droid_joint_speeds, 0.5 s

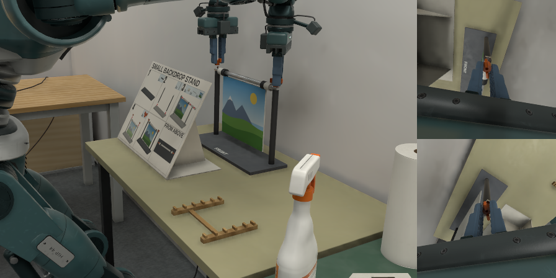R joints 97 19 -103 61 -79 83 -94, 588 -129 231, 0 0 -100, -71 -70 0, 13. L joints 92 24 -92 64 -88 89 128, 586 157 243, 1 -1 -100, 100 -3 1, 13. Torso joints 349. Base. Camera -153 -1073 465, 48 82 -31, 87 -50 2

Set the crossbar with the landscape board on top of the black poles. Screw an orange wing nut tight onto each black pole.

[0.00, 0.00, 0.00, 0.00, 0.00, 0.00, 0.00, 1.00, -0.04, 0.00, -0.01, -0.01, -0.02, -0.04, 0.00, 1.00, 0.000, 0.000, 0.000, 0.000]
